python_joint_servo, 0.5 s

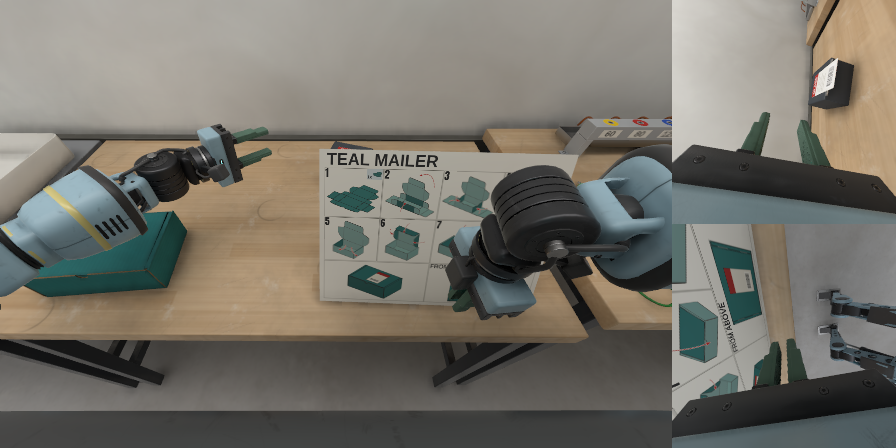R joints 116 52 -94 135 -94 87 -12, 361 -196 922, 2 0 -100, -100 -9 -2, 10. L joints 88 44 -71 81 -20 15 2, 699 160 989, 65 -75 -7, -8 3 -100, 40. Torso joints 415. Base. Head 0 50. Camera 187 -1 1317, 64 0 -77, 0 -100 0
right.servo_j([2.023, 0.912, -1.638, 2.358, -1.639, 1.520, -0.215])
right.gripper.move(0.010)
left.servo_j([1.536, 0.776, -1.238, 1.415, -0.344, 0.265, 0.036])
left.gripper.move(0.040)
torso.move(0.415)
base.move(0.000, 0.000, 0.000)
head.move(-0.001, 0.873)

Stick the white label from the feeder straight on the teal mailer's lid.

right.servo_j([2.023, 0.910, -1.638, 2.358, -1.639, 1.520, -0.213])
left.servo_j([1.535, 0.777, -1.238, 1.414, -0.344, 0.266, 0.036])
base.move(0.004, -0.063, -0.001)
